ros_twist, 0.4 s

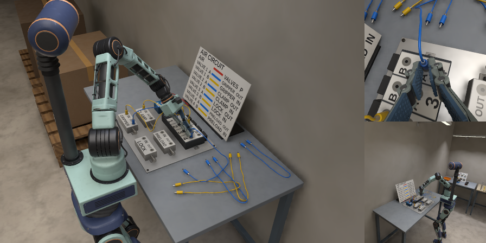R 480 164 78, 31 -56 -77, -87 -49 0, 13. Base. Camera -199 -984 1161, 39 69 -61, 88 -48 1

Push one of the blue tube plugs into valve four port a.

twist: {linear: {x: -0.003, y: 0.002, z: -0.016}, angular: {x: 0.00, y: 0.00, z: 0.00}}
gripper: {position: 0.000}
cmd_vel: {linear: {x: 0.000, y: 0.000}, angular: {z: 0.000}}
